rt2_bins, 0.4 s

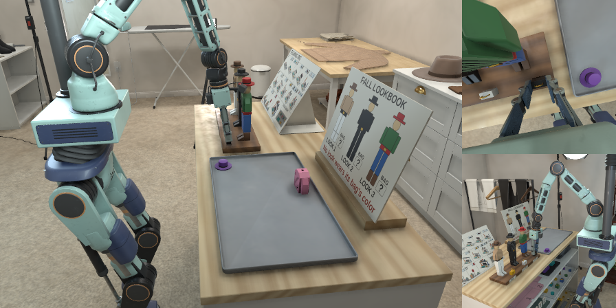R 434 157 64, 14 0 -99, -1 -100 0, 35. Base. Camera 319 -1039 586, 9 89 -45, 99 -11 -2

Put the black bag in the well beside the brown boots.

0 129 128 123 128 128 128 205 128 128 128
